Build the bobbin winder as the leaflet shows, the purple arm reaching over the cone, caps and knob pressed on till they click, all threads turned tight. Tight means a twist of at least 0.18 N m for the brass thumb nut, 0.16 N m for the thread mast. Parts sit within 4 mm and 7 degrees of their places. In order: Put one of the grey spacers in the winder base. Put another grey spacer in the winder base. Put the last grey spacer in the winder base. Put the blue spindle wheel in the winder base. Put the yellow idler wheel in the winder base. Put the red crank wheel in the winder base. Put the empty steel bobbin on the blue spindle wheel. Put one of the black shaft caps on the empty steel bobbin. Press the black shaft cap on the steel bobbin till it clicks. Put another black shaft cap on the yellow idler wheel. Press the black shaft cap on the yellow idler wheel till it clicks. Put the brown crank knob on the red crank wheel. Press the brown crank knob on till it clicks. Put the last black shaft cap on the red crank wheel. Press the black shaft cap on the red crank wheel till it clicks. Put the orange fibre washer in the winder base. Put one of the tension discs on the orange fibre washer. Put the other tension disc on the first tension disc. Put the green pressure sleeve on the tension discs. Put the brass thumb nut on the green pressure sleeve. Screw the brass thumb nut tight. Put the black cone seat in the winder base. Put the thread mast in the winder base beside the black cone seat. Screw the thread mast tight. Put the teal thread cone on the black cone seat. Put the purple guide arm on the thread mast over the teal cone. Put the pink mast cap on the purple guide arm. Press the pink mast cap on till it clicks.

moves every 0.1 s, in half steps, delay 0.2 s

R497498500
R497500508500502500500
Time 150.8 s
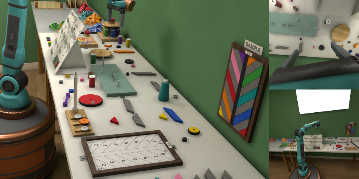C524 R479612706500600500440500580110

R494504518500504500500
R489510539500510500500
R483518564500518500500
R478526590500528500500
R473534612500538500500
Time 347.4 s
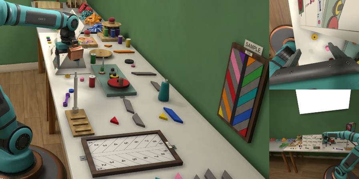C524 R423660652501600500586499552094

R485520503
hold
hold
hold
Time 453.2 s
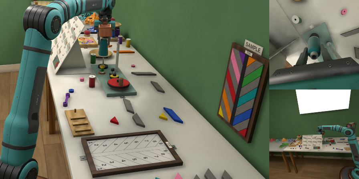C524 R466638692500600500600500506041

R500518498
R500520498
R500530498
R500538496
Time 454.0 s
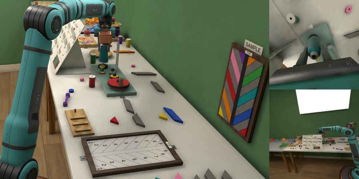C524 R466648692500600500600500506041

R498514498
R498508498
hold
R500500498
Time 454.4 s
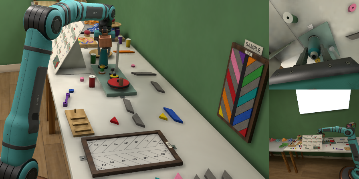C524 R466653692500600500600500506041

hold
R500498498500500500500
hold
hold
R500498496500500500515
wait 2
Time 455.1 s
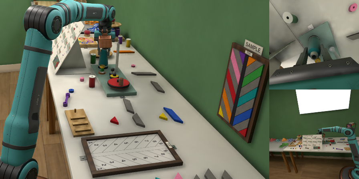C524 R466653692500600500600500506041

hold
R498494498
R500484498
R500466498
R500436496
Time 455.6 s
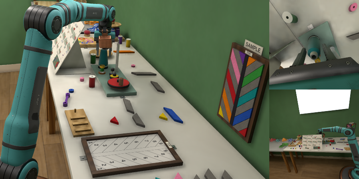C524 R466653692500600500600500506056

R499414490
R497414460
R493432421
R490460377
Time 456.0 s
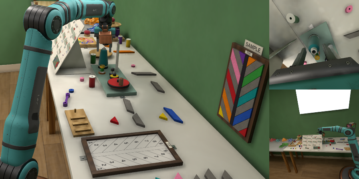C524 R466645692500600500600500506056

R486480347
R485498329
R483508323500500500481
R483514323
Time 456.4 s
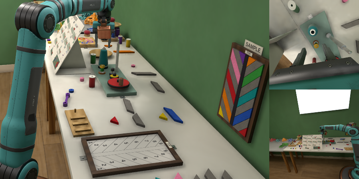C524 R465637676500600500600500506056

R481516322
R479518322498498500519
R475518322
R469520324498500500497
